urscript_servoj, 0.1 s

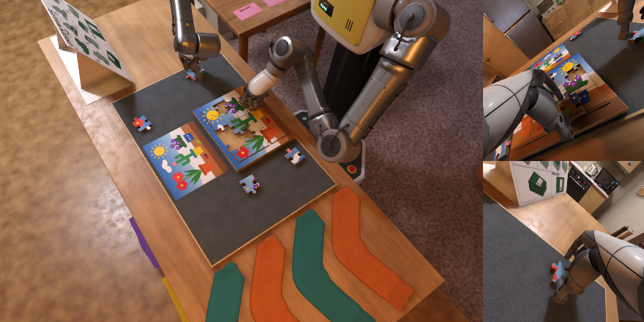R joints 63 56 -83 106 -124 103 -29, 505 -305 872, 0 -1 -100, 9 -100 1, 30, tips 14 19 122, 16 83 124, 7 47 80, -11 43 71. L joints 37 17 -85 128 -1 -115 99, 397 -41 888, 2 -4 -100, -100 -5 -2, 26, tips 15 -21 122, 17 -78 124, 7 -49 68, -11 -46 61. Torso joints 787. Base. Camera 883 606 1896, -27 -41 -87, -83 56 0
servoj([1.1019, 0.9727, -1.4460, 1.8414, -2.1661, 1.8019, -0.5101]) # right
rq_move(181) # right
set_thumb([0.014, 0.019, 0.122]) # right
set_index([0.016, 0.083, 0.124]) # right
set_middle([0.007, 0.047, 0.080]) # right
set_ring([-0.011, 0.043, 0.071]) # right
servoj([0.6537, 0.2965, -1.4767, 2.2382, -0.0131, -2.0018, 1.7216]) # left
rq_move(191) # left
set_thumb([0.015, -0.021, 0.122]) # left
set_index([0.017, -0.078, 0.124]) # left
set_middle([0.007, -0.049, 0.068]) # left
set_ring([-0.011, -0.046, 0.061]) # left
set_torso([0.787])
set_base([0.000, 0.000, 0.0000])

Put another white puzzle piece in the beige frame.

servoj([1.1041, 0.9681, -1.4449, 1.8406, -2.1638, 1.8058, -0.5079]) # right
set_thumb([0.014, 0.019, 0.123]) # right
set_ring([-0.011, 0.044, 0.071]) # right
servoj([0.6515, 0.3032, -1.4768, 2.2410, -0.0151, -1.9976, 1.7207]) # left
rq_move(228) # left
set_thumb([0.016, -0.033, 0.120]) # left
set_index([0.019, -0.065, 0.120]) # left
set_middle([0.007, -0.048, 0.069]) # left
set_ring([-0.011, -0.046, 0.060]) # left
set_base([0.000, 0.000, 0.0003])
